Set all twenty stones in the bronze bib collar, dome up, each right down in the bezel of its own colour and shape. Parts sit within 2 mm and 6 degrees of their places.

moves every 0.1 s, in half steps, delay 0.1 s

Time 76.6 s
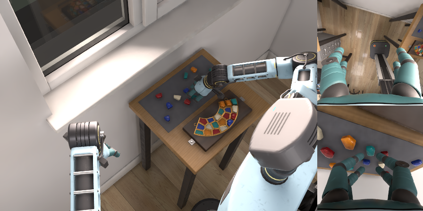C561 R546829454465591521450500413025t519479632i519521631m481521631r481479631e635749430 L462742336500600500558500581112t519566631i519434631m481434631r481566631e476699262

hold
R500510498
R500520496
R502524496
R502520496i500499500m500499500r500501500
R502514498
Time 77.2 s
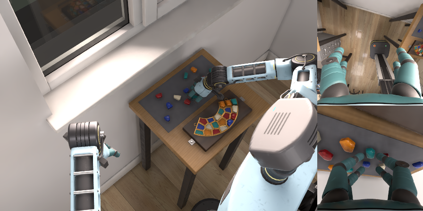C561 R546832454465591521450500413025t519479632i519521631m481521631r481479631e634751430 L462742336500600500558500581112t519566631i519434631m481434631r481566631e476699262

Rt500506500i500494500m500495500r500505500
Rm500495500r500505500
Rt500506500i500494500m500495500r500505500
Rt500502499i500497499m500498499r500502499
Rt500504498i500495498m500497498r500503498
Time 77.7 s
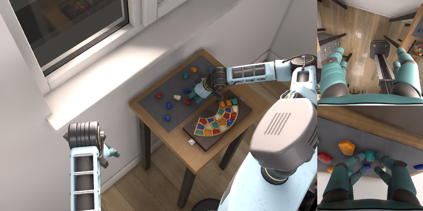C561 R546833454465591521450501413018t519483632i519517632m481516631r481484631e634752429 L462742336500600500558500581112t519566631i519434631m481434631r481566631e476699262

R500498498
R500492498t500505499i500493498m500496499r500504499
R500476498
R502460496500498502500
R507448493500488502500
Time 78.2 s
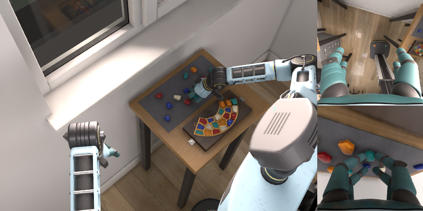C561 R546832454465591521450500413017t519484631i519517631m481512629r481488630e635750430 L462742336500600500558500581112t519566631i519434631m481434631r481566631e476699262

R514446486500476500500
R525456477500456500500
R534470468500440500500
R543484463500426500500
R547492460500420500500
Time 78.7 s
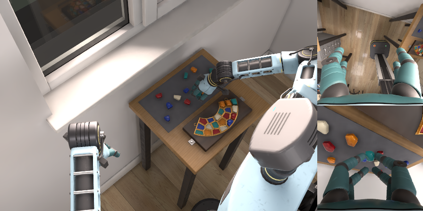C561 R550824450461591512472500404017t519484632i519517631m481512629r481489630e639738431 L462742336500600500558500581112t519566631i519434631m481434631r481566631e476699262

R550496458500416500500
R552498458500416500500
R552498458500416500500
R554498458500414500500
R554498458500414500500
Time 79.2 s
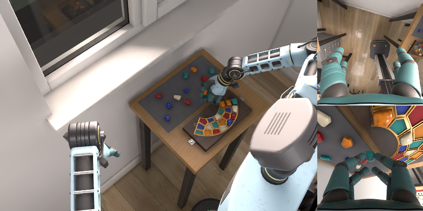C561 R559823441461591489527501404017t519484632i519517631m481512629r481489629e642728431 L462742336500600500558500581112t519566631i519434631m481434631r481566631e476699262

R554498458498414500500
R554498458498416500500
R551500460498420500500
R544502467500432500500
R535504474500446500500
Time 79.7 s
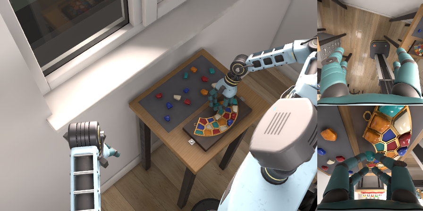C561 R569823434471591471571500430017t519484632i519517631m481512629r481489629e642726431 L462742336500600500558500581112t519566631i519434631m481434631r481566631e476699262

R522510483500466500500
R513514490500482500500
R505516495
R502514498
R500510498
